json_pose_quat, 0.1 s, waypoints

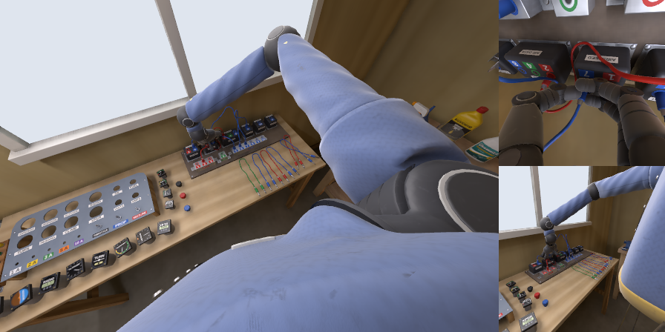R 863 -101 96, 55 -26 -79, 9 96 -25, 0, tips 0 -12 159, 15 -1 156, -15 14 163. Base. Head -24 57. Camera 123 -32 863, 50 -22 -84, -40 -92 0
{"arm": {"position": [0.863, -0.101, 0.096], "rotation": [0.293, 0.006, 0.947, -0.134], "gripper": 0.000, "thumb": [0.000, -0.012, 0.159], "index": [0.015, -0.001, 0.156], "middle": [-0.015, 0.014, 0.163]}, "base": [0.000, 0.000, 0.000], "head": [-0.411, 0.988]}

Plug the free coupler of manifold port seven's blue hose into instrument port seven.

{"arm": {"position": [0.861, -0.100, 0.086], "rotation": [0.276, 0.006, 0.953, -0.126], "thumb": [0.000, 0.009, 0.144], "index": [0.015, -0.009, 0.150], "middle": [-0.015, -0.010, 0.148]}, "base": [0.000, 0.000, -0.001], "head": [-0.409, 0.987]}
